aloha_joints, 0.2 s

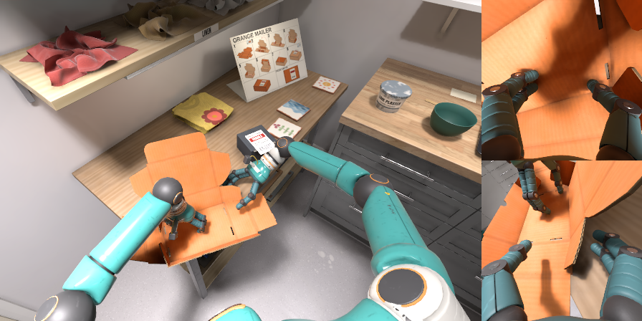R joints 54 56 -45 65 131 -72 12, 524 -219 850, 0 85 -53, 97 -13 -22, 94, tips 0 -56 146, 12 55 147, -12 55 147. L joints 77 18 -57 72 60 -87 -65, 516 -39 820, 8 -9 -99, 62 79 -2, 76, tips 0 49 145, 12 -43 146, -12 -46 147. Torso joints 466. Base. Camera 105 20 1582, 55 -35 -76, -52 -86 2
[1.338, 0.313, -0.999, 1.258, 1.051, -1.525, -1.137, 0.60, 0.000, 0.049, 0.145, 0.012, -0.043, 0.146, -0.012, -0.046, 0.147, 0.934, 0.983, -0.782, 1.128, 2.280, -1.263, 0.210, 0.75, 0.000, -0.056, 0.146, 0.012, 0.055, 0.147, -0.012, 0.055, 0.147, 0.466, 0.000, 0.000, 0.000]

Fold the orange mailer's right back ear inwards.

[1.327, 0.310, -1.008, 1.244, 1.040, -1.509, -1.137, 0.74, 0.000, 0.062, 0.145, 0.012, -0.051, 0.148, -0.012, -0.046, 0.146, 0.960, 0.974, -0.784, 1.031, 2.297, -1.341, 0.222, 0.75, 0.000, -0.057, 0.145, 0.012, 0.054, 0.147, -0.012, 0.055, 0.147, 0.465, 0.000, 0.000, 0.000]
